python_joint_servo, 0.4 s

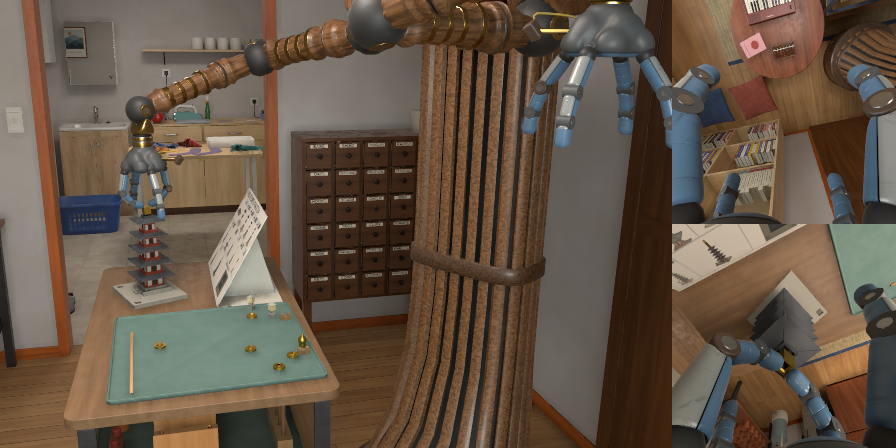R joints 93 82 -109 86 83 -71 6, 481 -748 272, 0 0 -100, 98 -18 0, 13, tips 0 -15 163, 116 0 177, 0 18 164, -116 0 177. L joints -15 89 73 117 -97 -105 -13, 471 564 607, 0 0 -100, 0 -100 0, 195, tips 0 110 179, 110 0 179, 0 -110 179, -110 0 179. Torso joints 595. Base. Camera 1467 983 721, -69 -67 -25, -70 72 1
right.servo_j([1.618, 1.423, -1.902, 1.498, 1.443, -1.232, 0.107])
right.gripper.move(0.013)
right.move_thumb(0.000, -0.015, 0.163)
right.move_index(0.116, 0.000, 0.177)
right.move_middle(0.000, 0.018, 0.164)
right.move_ring(-0.116, 0.000, 0.177)
left.servo_j([-0.261, 1.550, 1.276, 2.046, -1.690, -1.839, -0.228])
left.gripper.move(0.195)
left.move_thumb(0.000, 0.110, 0.179)
left.move_index(0.110, 0.000, 0.179)
left.move_middle(0.000, -0.110, 0.179)
left.move_ring(-0.110, 0.000, 0.179)
torso.move(0.595)
base.move(0.000, 0.000, 0.000)

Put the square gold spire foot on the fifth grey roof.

right.servo_j([1.618, 1.411, -1.908, 1.494, 1.431, -1.225, 0.117])
right.gripper.move(0.000)
right.move_thumb(0.000, -0.009, 0.159)
right.move_index(0.117, 0.000, 0.176)
right.move_middle(0.000, 0.009, 0.158)
right.move_ring(-0.115, 0.000, 0.177)
